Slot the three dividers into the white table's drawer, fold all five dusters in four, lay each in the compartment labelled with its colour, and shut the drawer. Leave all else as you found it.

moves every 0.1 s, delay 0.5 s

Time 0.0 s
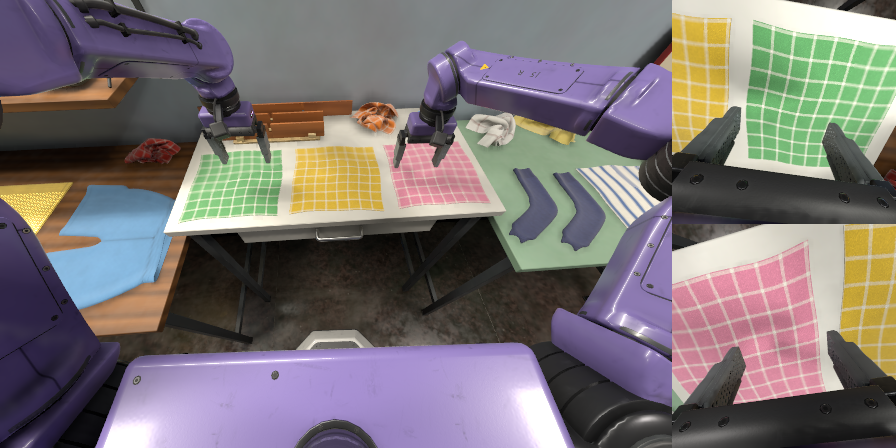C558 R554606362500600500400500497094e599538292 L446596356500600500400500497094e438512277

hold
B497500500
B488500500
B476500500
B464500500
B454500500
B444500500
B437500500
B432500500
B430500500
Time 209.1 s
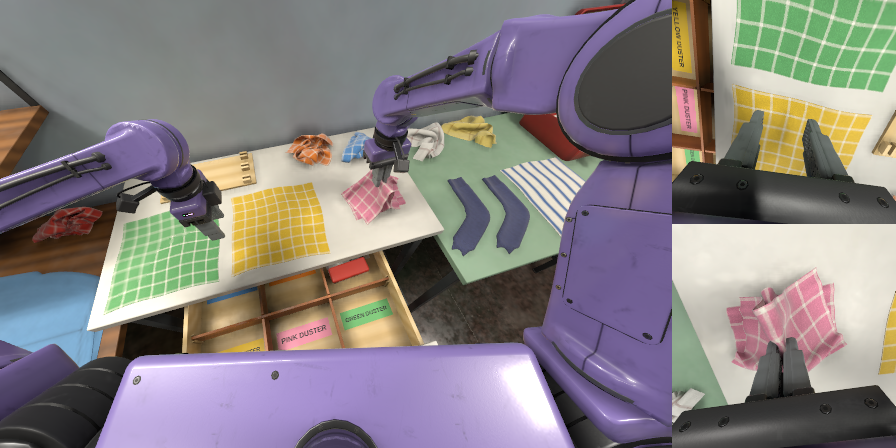C558 R530613353500600500406500467008e553516285 L434610316500600500471500596046e372556259

hold
hold
hold
hold
hold
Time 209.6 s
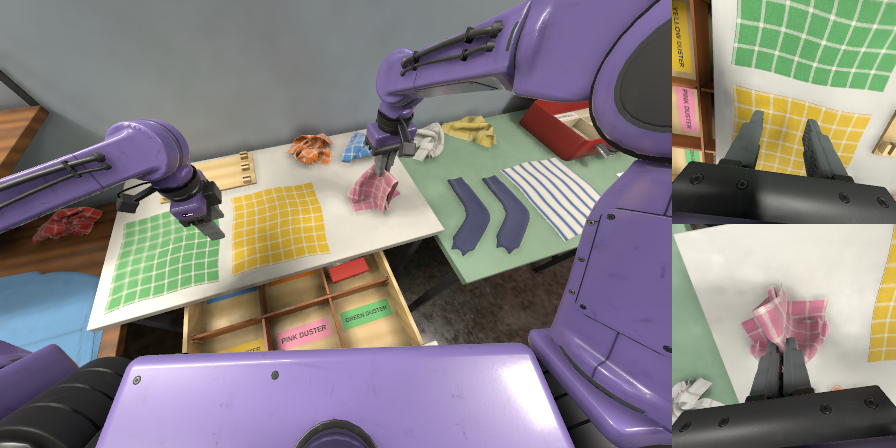C558 R531604353500600500406500467008e554513281 L434610316500600500471500596046e372556259

hold
hold
hold
hold
hold
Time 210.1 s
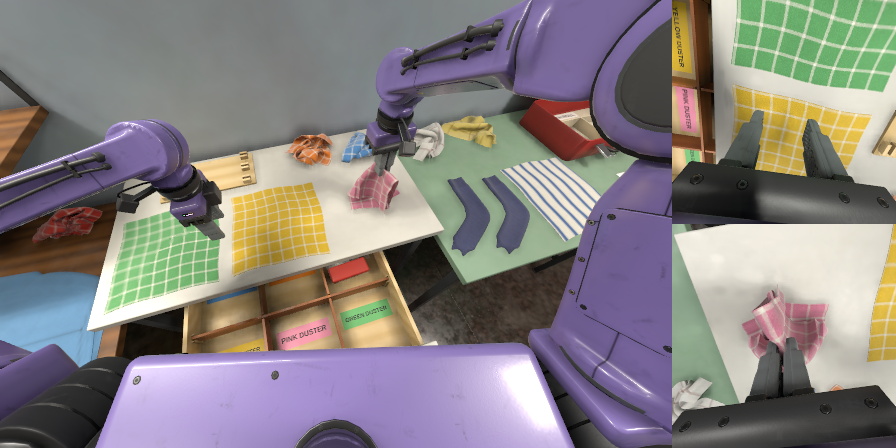C558 R531604353500600500406500467008e554513281 L434610316500600500471500596046e372556259

R498504506
R496509513
R495513518
R494514521
R494516521
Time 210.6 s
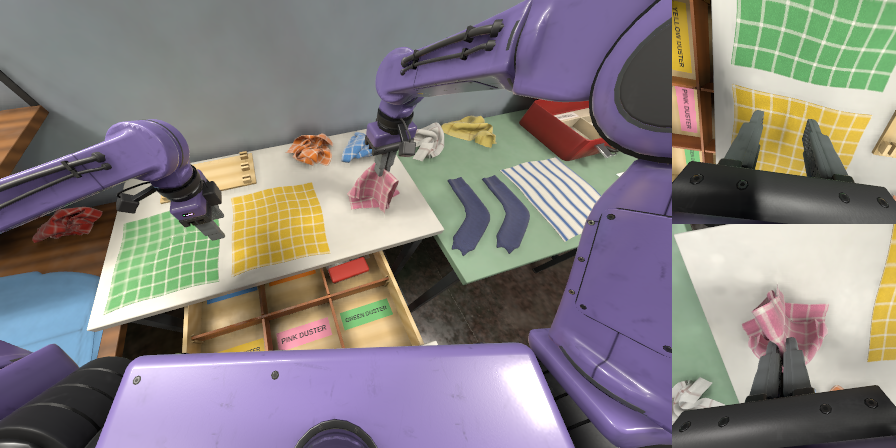C558 R531604353500600500406500467008e554513281 L434610316500600500471500596046e372556258

R494517520
R494518519
R494519519
R495519519
R495520518
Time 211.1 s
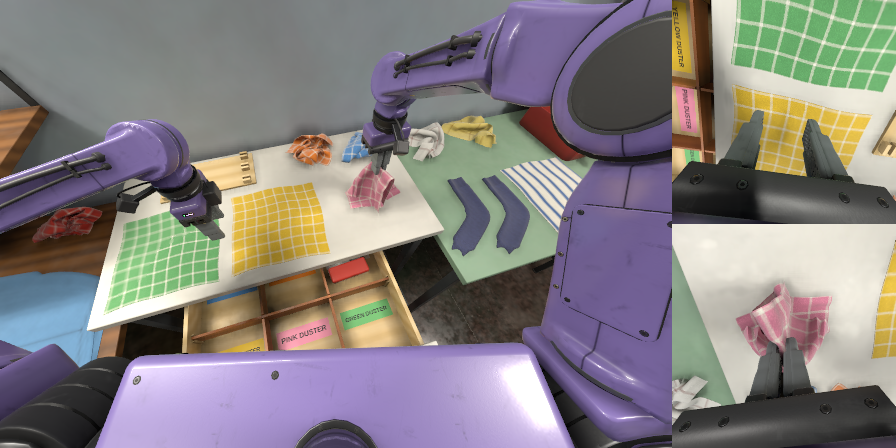C558 R529608358500600500406500467008e553516286 L434610316500600500471500596046e372556258

R495519518
R494519518
R494519518
R494519517500500500524
R496514513
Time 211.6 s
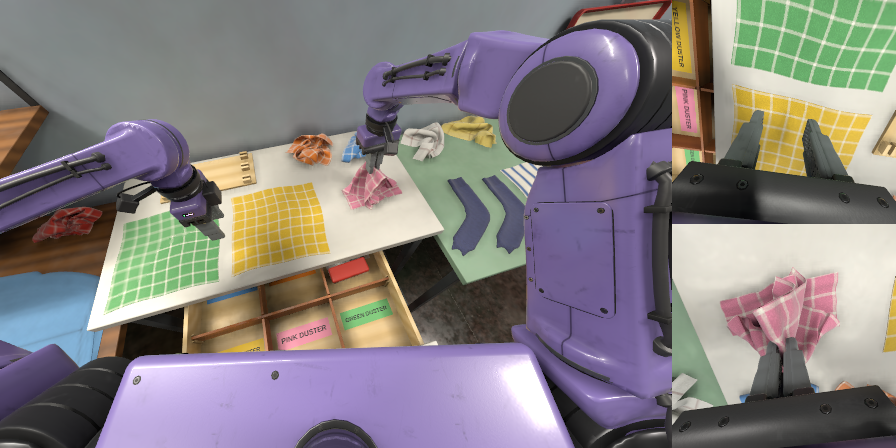C558 R527615366500600500406500467008e551524293 L434610316500600500471500596046e372556258

hold
hold
R501499500
R504494499501495500500
R508489499500489500500
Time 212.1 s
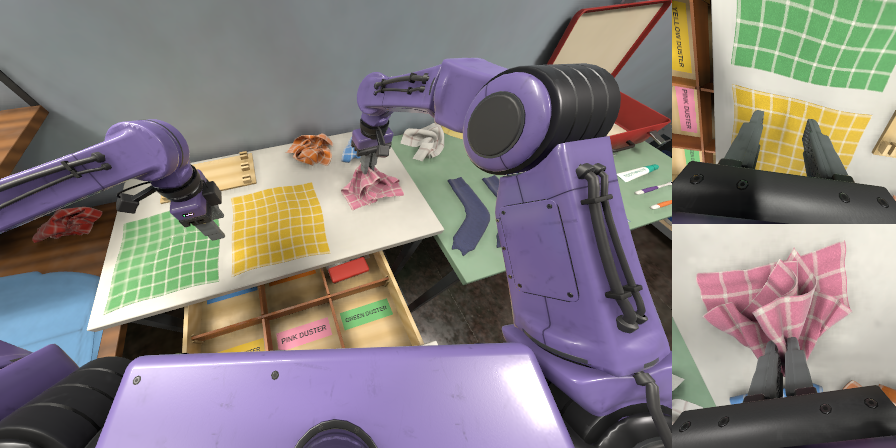C558 R524623373500600499406500467032e548535300 L434610316500600500471500596046e372556258

R511485498500484500500
R513483497500481500500
R513482497500481500500
R513482497500480500500
R513482497500481500500
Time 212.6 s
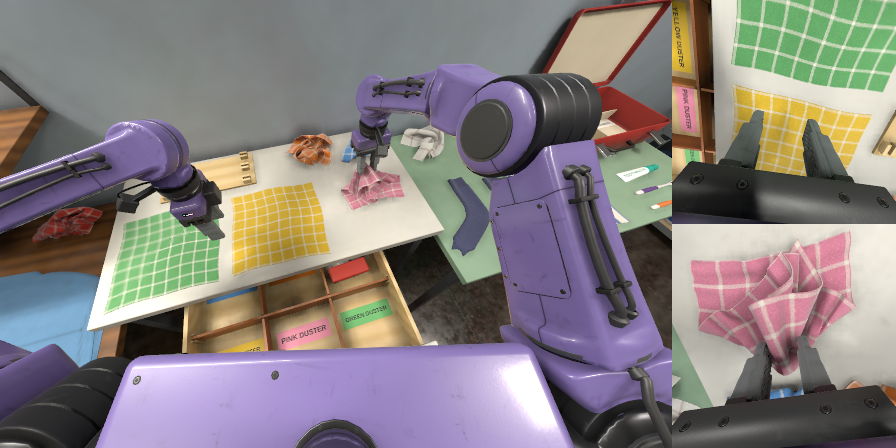C558 R525623374500600500407500463032e549535300 L434610316500600500471500596046e372556258

R513482497500480500500
R513482497500481500500
R512483497500482500500
R509487498500487500500
hold
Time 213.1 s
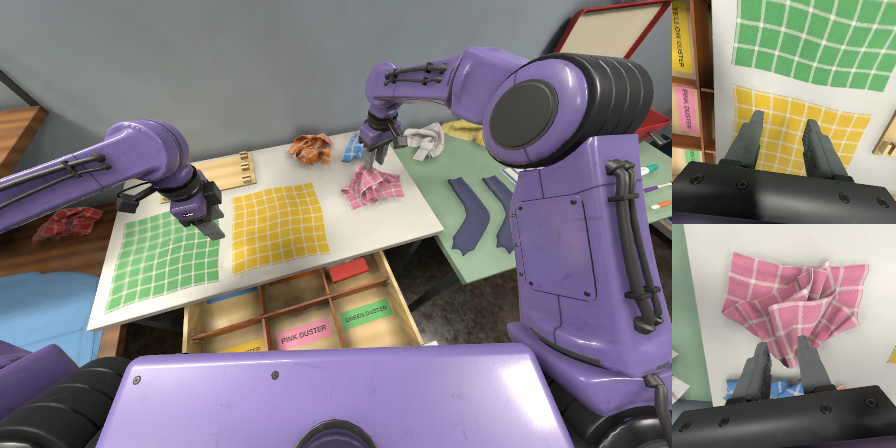C558 R529617373500600500418500443032e553531299 L434610316500600500471500596046e372556259

hold
hold
R500500500
hold
R498500498 L501500501500501500500
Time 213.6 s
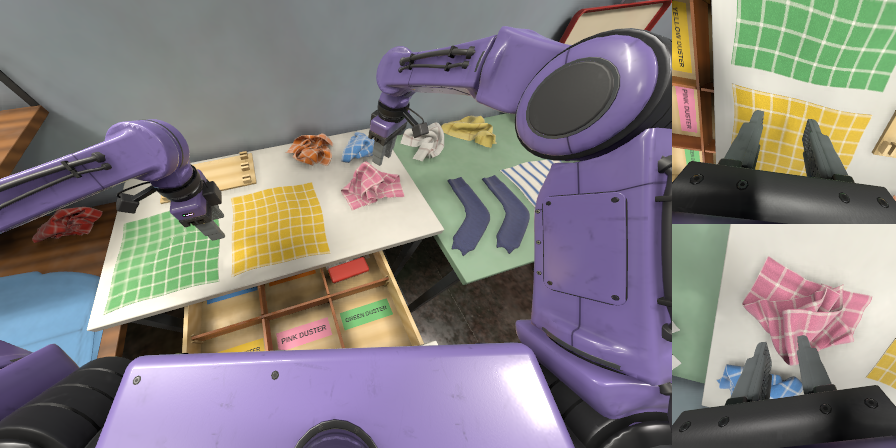C558 R534610372500600500434500425032e559527297 L434610316500600500471500596046e372556259

R491501491500502500500 L503501506500507500500
R481502482500505500503 L505502512500514500500
R474503475500507500500 L507502517500519500500e507499517
R470503471500508500500 L508502520500522500500
R469503470499509500500 L508503521500523500500
R469503470499509500500 L509503521500523500500
R469503471499509500500 L509503521501523500500
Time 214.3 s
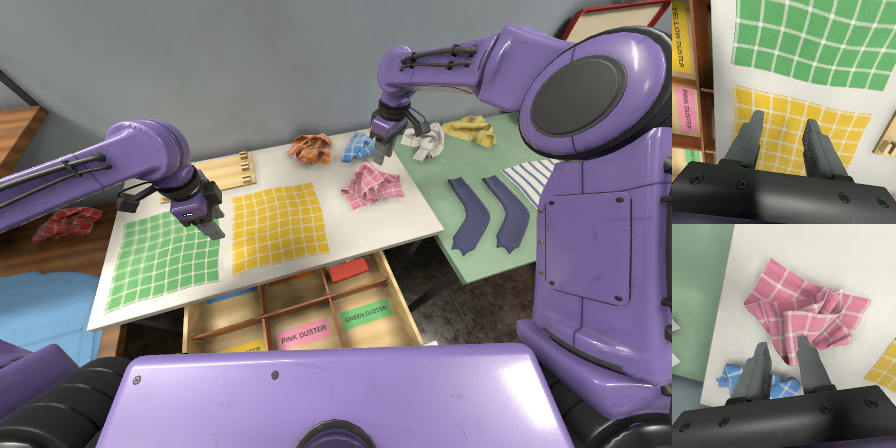C558 R533610371500600500433500425034e558526295 L434610316500600500474500597046e373555260

R469503470500509500503 L509503521501523500500
R469502471500509500500 L509503520501523499500
R469503470500508500500 L509503520500523499500
R469503470500508501500e485492486 L509503520500523500500
R469503470500508500500e489493488 L508503521500523500500
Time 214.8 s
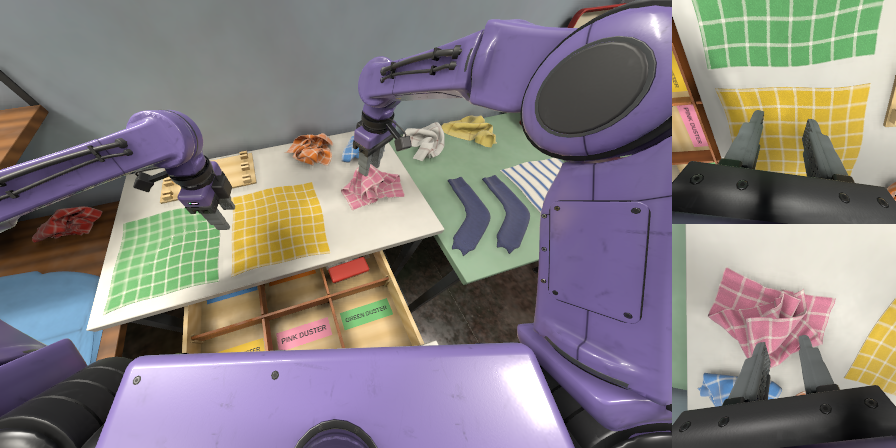C558 R523611361500600500426501432035e553521291 L437611323500600499500501600046e376555266

R469503470500509501500e492495490 L509503521501523500500
R469503470499509500503e495496493 L509503521501523500500
R469503470499509500500e498498496 L509503520501522500500
R469503470499509500500e497498497 L509503521501523500500
R469503471500509500500e498499498 L509503521500523500500
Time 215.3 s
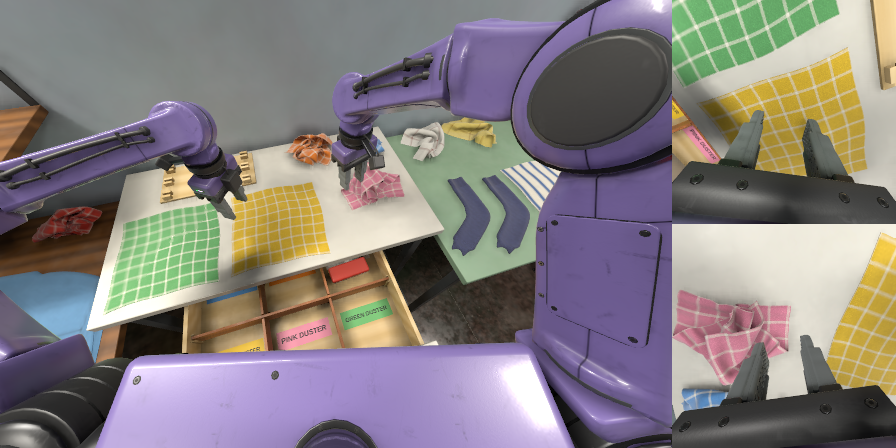C558 R509612349500600500418501442038e545517284 L440612332500600499534501594046e381554275

R469503471500508500500e497500498 L509503521500523500500
R469503471500508501500e495501498 L509502520500523500500
R469503470500508501500e495502499 L509503520500523499500
R469503470500509501503e496503501 L509503520501523499500
R469503470500509500500e493503501 L509503520501523499500
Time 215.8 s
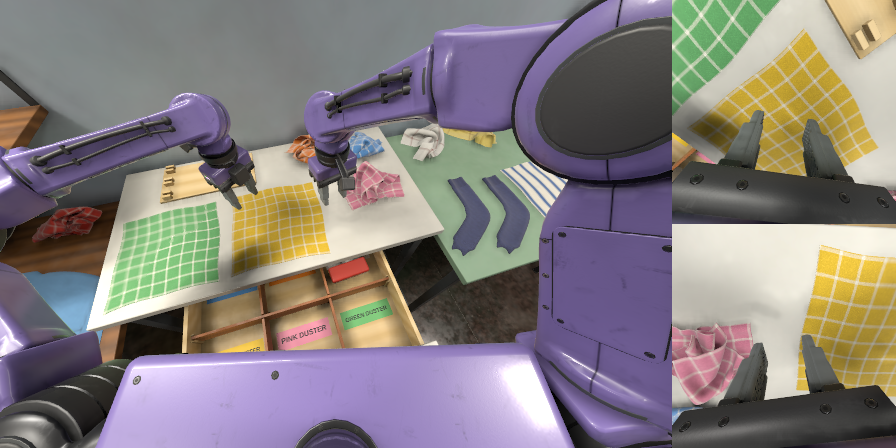C558 R498613338501600500413500452041e543516282 L443613339500600500559500581046e384555280

R469503470500509500500e492504502 L509503521501522500500
R470503472500508500500e494506505 L508503520500521500500
R478502479499506500500e505510515 L506502515500516500500
R487501488e516515525
Re525520532
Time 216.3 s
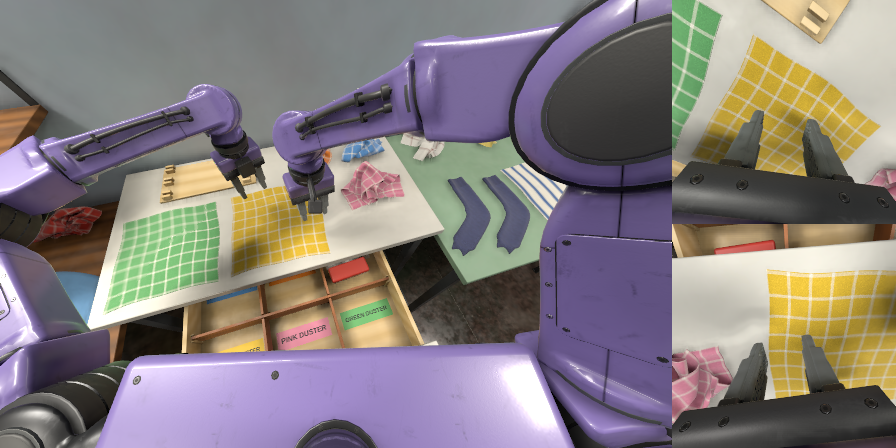C558 R486614327500600500408500462044e541516281 L447614347500600499581500559046e390557286

Re529525535
Re529529535
R495500496501501501500e520526528 L501501503501504500500
R486501487501504500500e503517515 L504501509501510500500
R480506481500505500500e490512506 L506506513500513500500
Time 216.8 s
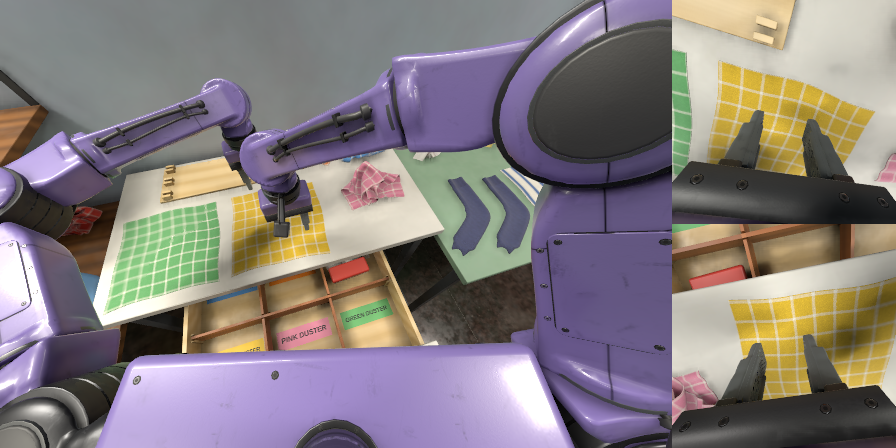C558 R476616317501600500404501471044e543520287 L450616354500600499593500536046e395559291

R478514480500504500500e482511503 L507514514
R481522482e482512503 L507521512
R483526484e481512503 L507527511500502500500
R487523488 L506523509
R491515492 L504516506
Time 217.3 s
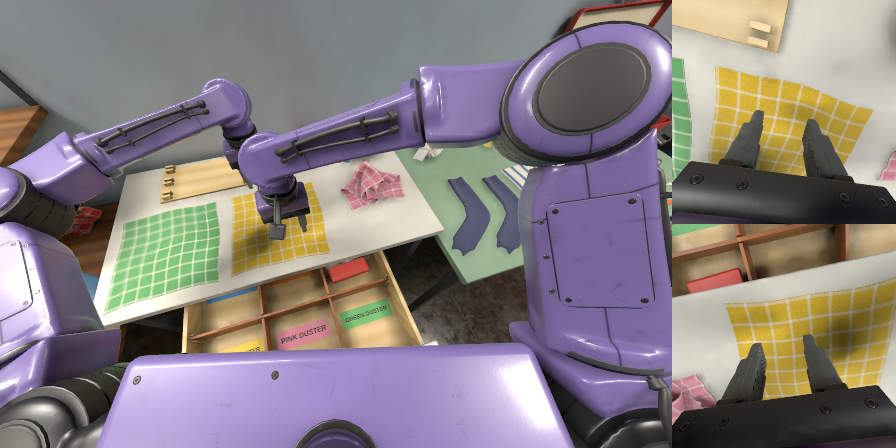C558 R474616315500600500404500473044e548529296 L450616356500600500595500531046e396560292

hold
hold
hold
hold
R501510500 L500510499
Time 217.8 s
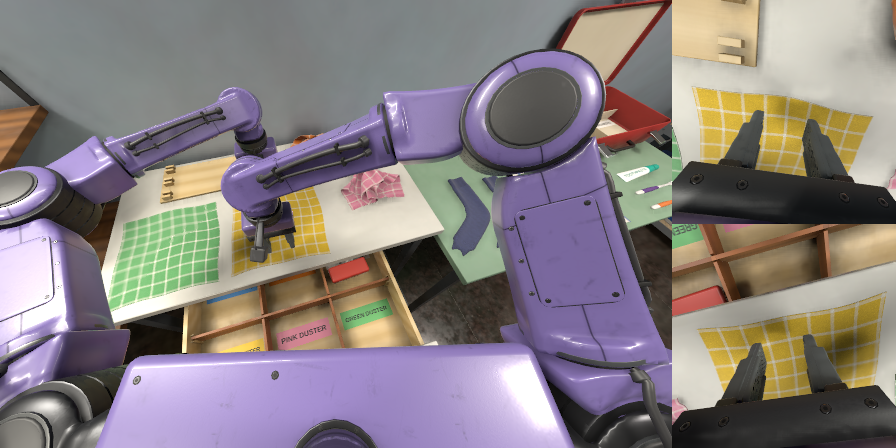C558 R467623309500600500403500476044e542532297 L453623360500600499597500524046e399564295

R501519500 L500518498
R501522500 L500522497e498513500
R500518500e496509503 L500517499
R500512500 L500513499
R500509500 L500509500
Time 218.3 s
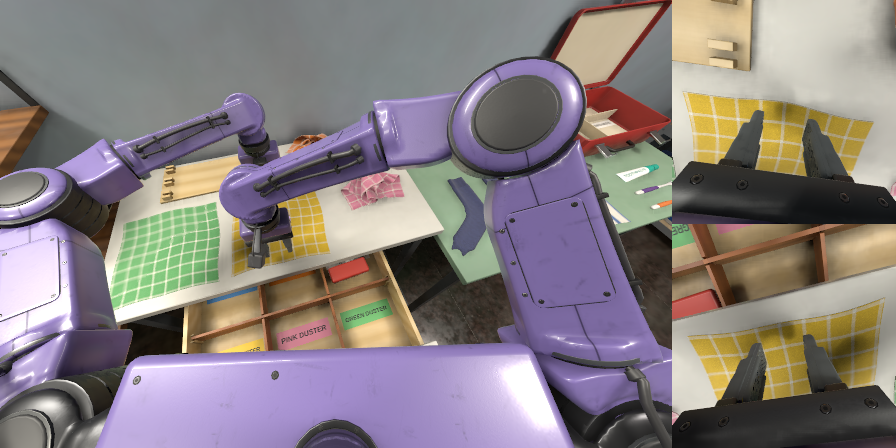C558 R466625308500600500403500476044e541533297 L453625361500600500597500524046e400565296

R500506500 L500506500
L500503500
L500502500500500500497
R500501500500500500492 L500501500500500500490
hold
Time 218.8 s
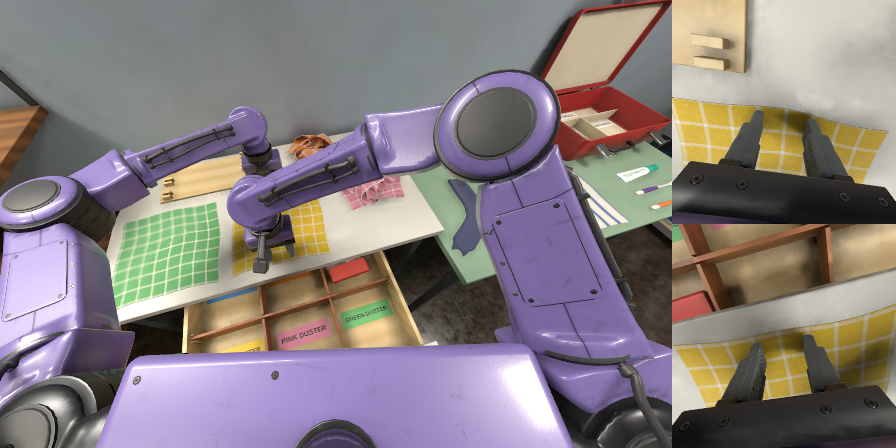C558 R466632308500600500403500476044e539536298 L453632360500600500597500524046e400568296

hold
hold
hold
hold
hold
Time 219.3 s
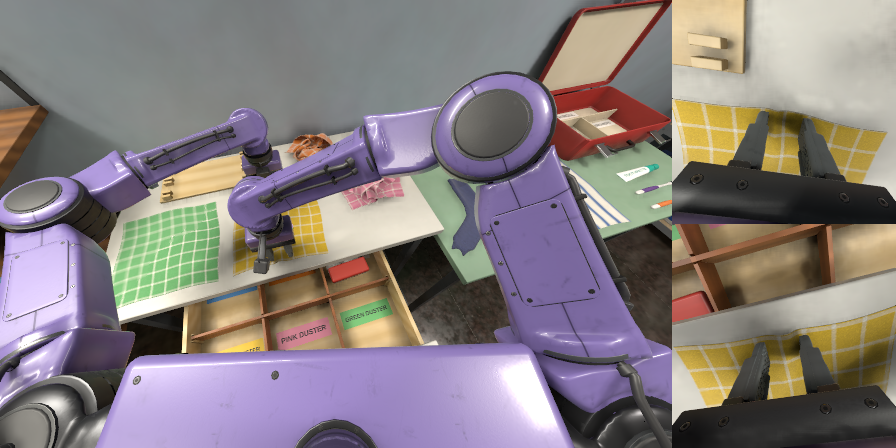C558 R466632309500600500403500476036e539537298 L453632360500600500597500524036e400569296

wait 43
R500501500500500500490 L500501500500500500490
hold
hold
hold
R500502500500500500491 L500501500500500500492
hold
L500501500500500500497
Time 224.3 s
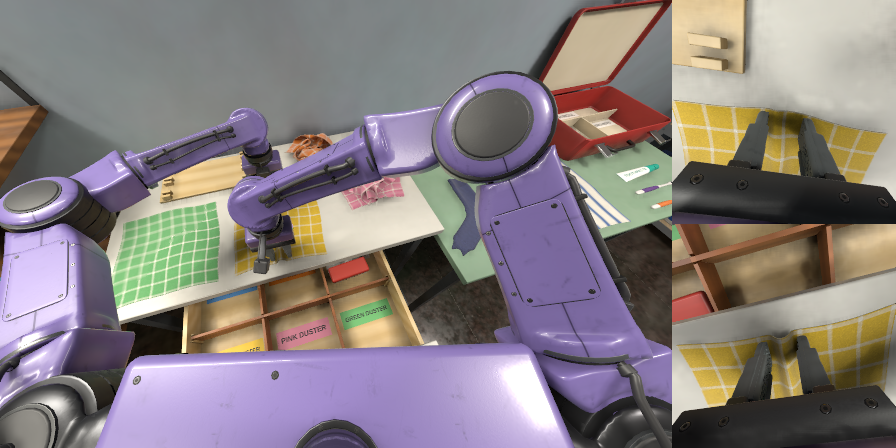C558 R466632308500600500403500476026e539536298 L453632360500600500597500524026e399569296

hold
R500501500500500500492 L500501500500500500494
hold
R501501500500500500495 L500501500500500500495
hold
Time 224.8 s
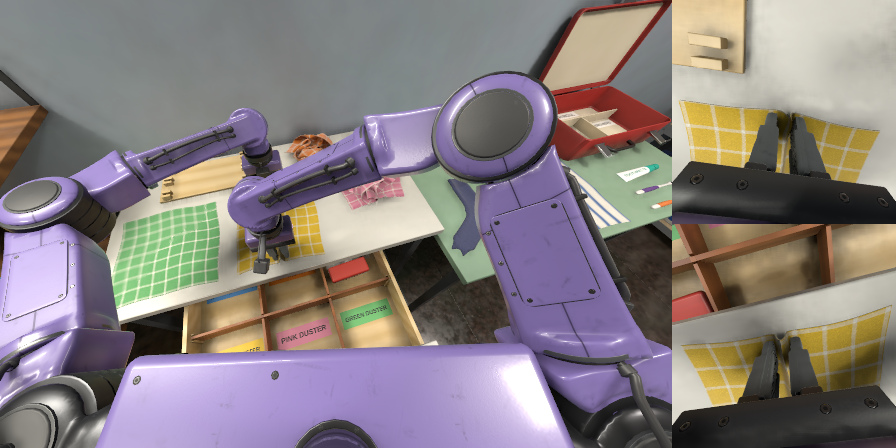C558 R466632309500600500403500476017e539536298 L453632360500600500597500524015e399569296

hold
hold
R500490500 L500490500
R500479500 L500479500
R500468500 L500468500
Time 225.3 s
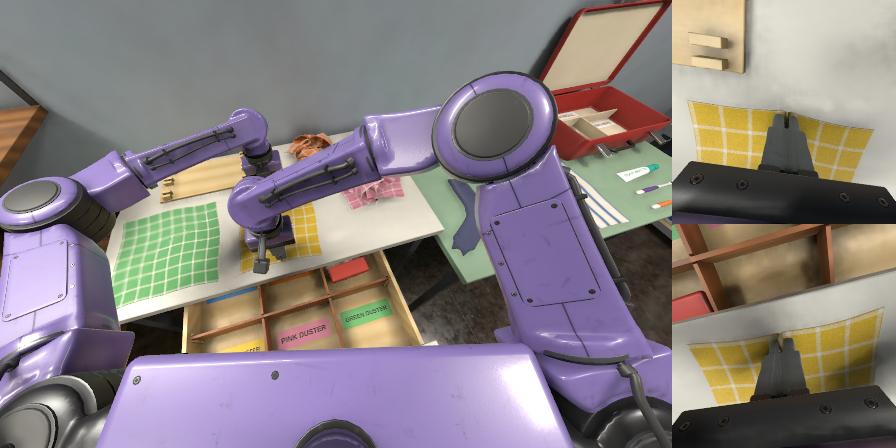C558 R466632308500600500403500476003e539536298 L453632360500600501597500524003e399569296

R500463499e509485495 L500463500
R500462499e509486495 L501462499
R500462499e509487495 L501462500
R500463500 L500463500
R500462500 L500462500
R500463500 L500462500
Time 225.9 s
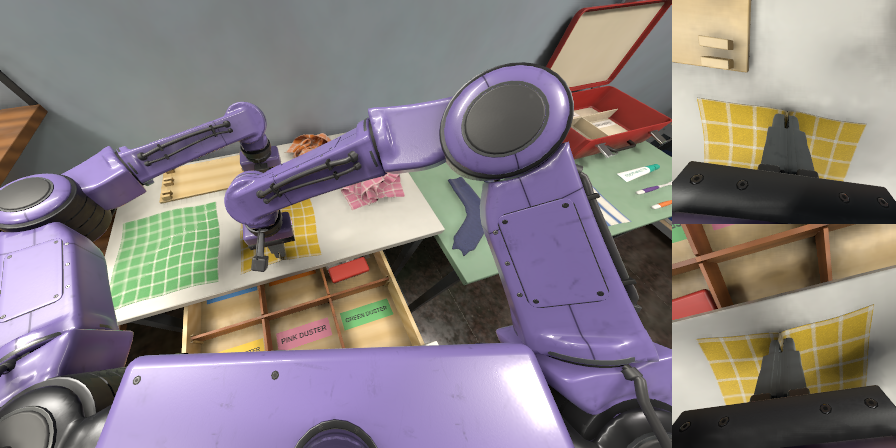C558 R466626308500600500403500476003e541532296 L453626360500600500597500524003e399565295

R502465500 L501465500
R508482502 L507482502
R515501504e513500503 L514501504
R522518505e516505508 L522518506
R526525507 L526525507
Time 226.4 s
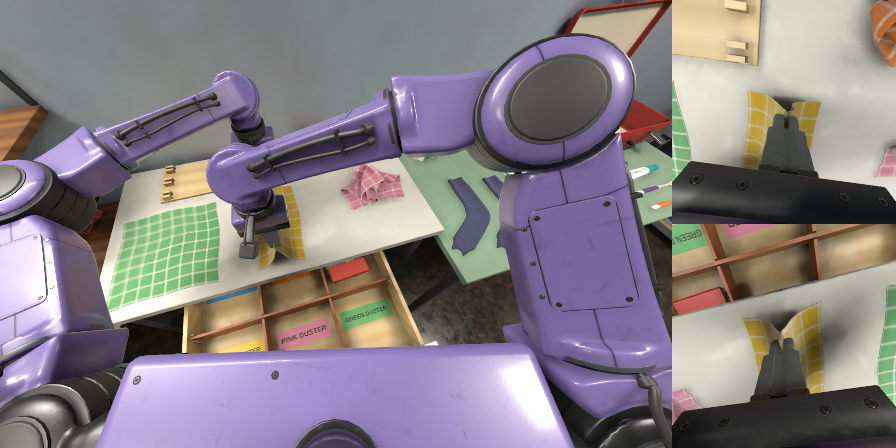C558 R466613308500600500403500476003e544529294 L453613360500600500597500524003e400560295

R529528507 L529528507e519516514
R529528507 L529528507e521515514
R529528507 L530528507e522515513
R529528507 L530528507e523513512
R530528507 L530528507e524514512
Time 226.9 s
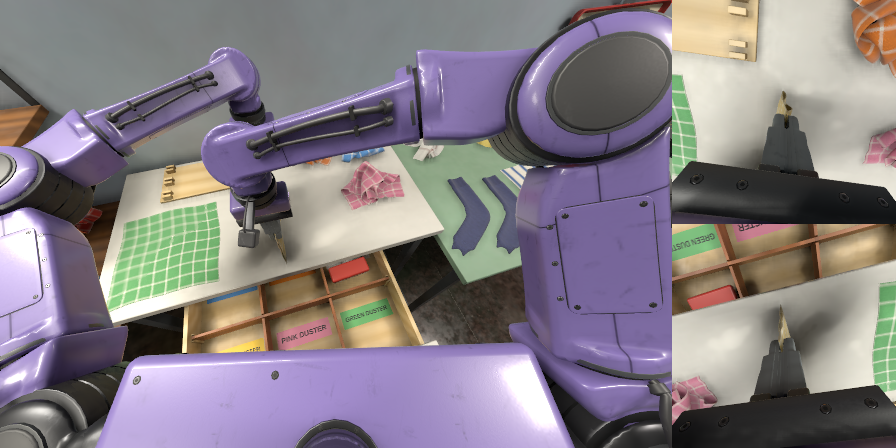C558 R471608309500600500403500476003e549526294 L457608361500600500597500524003e405557297

R530528507 L529528507
R528525506 L528526507
R526523506 L526523506
R524521506e515508505 L524521506
R523519505e515508505 L522519505
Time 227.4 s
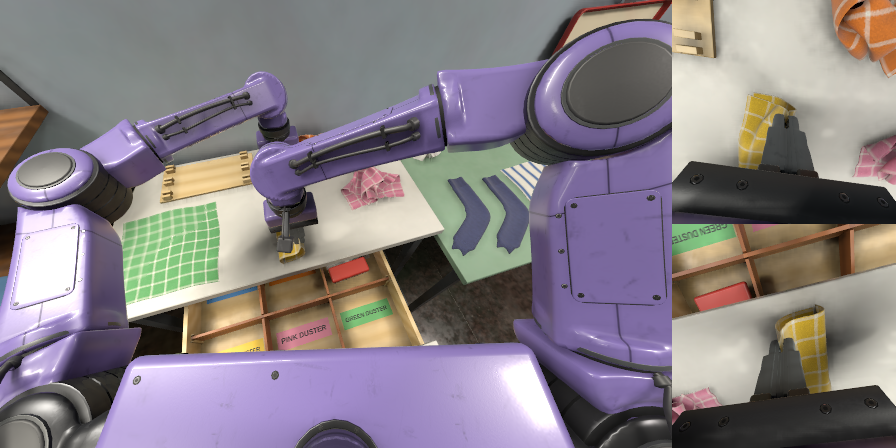C558 R482619312500600500403500476003e557529297 L469619364500600500597500524003e413562303

R517514504 L516514504
L510508502
hold
R500501500500500499500
hold
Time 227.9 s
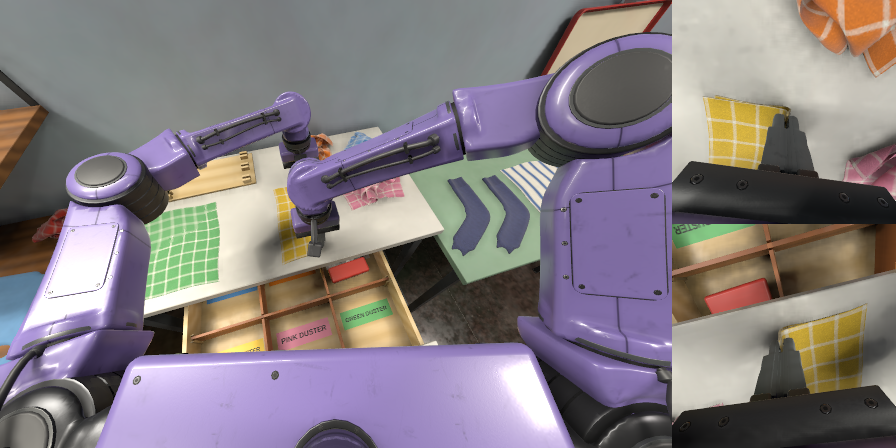C558 R492629315500600500403500476003e563531300 L479629367500600500597500524003e423567306

hold
R503500501500500500515 L503501501499500500515
R506500501500500500524 L505501502499500500524
R508500502 L508501502
R509500502500500500514 L509500502500500500513
